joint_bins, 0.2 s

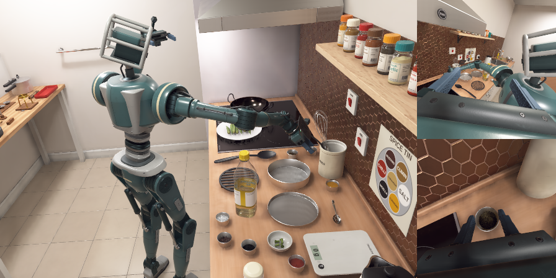R joints 63 73 -85 70 43 -57 -93, 478 -684 945, 25 -63 -74, -92 -38 1, 52. L joints 72 28 -19 103 -45 78 -23, 331 65 1447, -37 -93 -7, -93 38 -1, 110. Torso joints 488. Base. Camera -859 -1142 1805, 67 55 -49, 59 -80 -9

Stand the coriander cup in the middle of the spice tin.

135 136 133 139 131 116 122 96 128 128 128 128 128 128 128 255 128 128 128 128
